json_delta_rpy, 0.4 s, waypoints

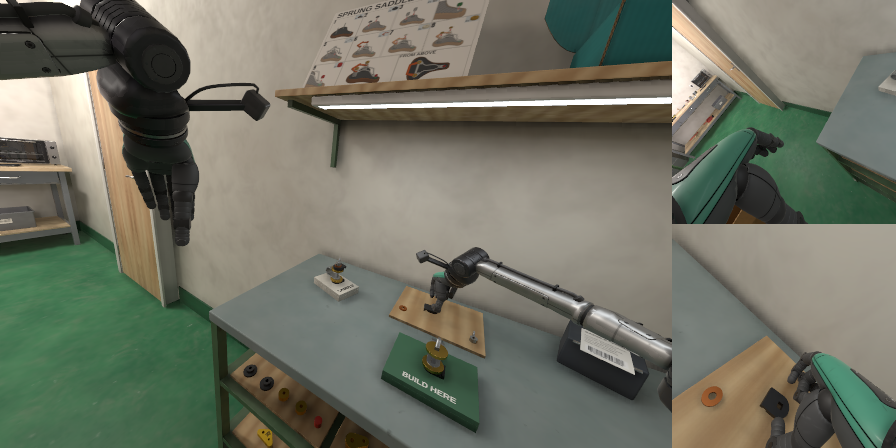R 506 -639 891, 7 6 -100, 67 -74 0, 30, tips 16 16 107, 16 78 108, 6 44 74, -10 40 66, -22 39 60. L 563 -28 1164, 0 0 -100, -100 0 0, 96, tips 15 12 123, 21 -106 124, 4 -106 125, -13 -107 122, -28 -104 102. Base. Camera 172 -48 1280, 81 -52 -27, -51 -85 10

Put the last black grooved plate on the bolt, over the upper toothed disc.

{"right": {"position": {"x": 1.5, "y": 0.7, "z": 2.0}, "rotation": {"roll": 4.5, "pitch": -5.0, "yaw": -36.3}, "grip": 0.31, "index": {"index_x": -0.3, "index_y": 0.7, "index_z": 0.0}, "middle": {"middle_x": 0.0, "middle_y": 0.0, "middle_z": 0.1}, "ring": {"ring_x": 0.0, "ring_y": 0.0, "ring_z": 0.1}, "little": {"little_x": 0.2, "little_y": 0.0, "little_z": 0.1}}, "base": {"forward": 0.0, "left": -0.1, "turn_left": 0.0}}
